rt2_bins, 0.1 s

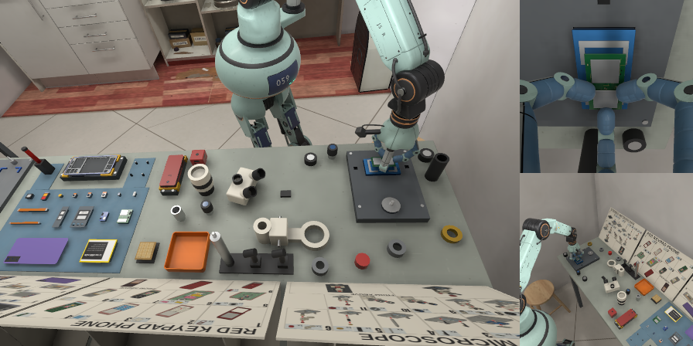R 589 -78 865, -1 -2 -100, -29 96 -2, 23, tips 0 -20 132, 16 10 132, -16 9 132. Base. Camera 810 -607 1514, -53 31 -79, 63 76 -13

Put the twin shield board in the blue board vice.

0 128 128 126 128 128 128 241 128 128 128 128 128 128 128 128 128 128 128 128
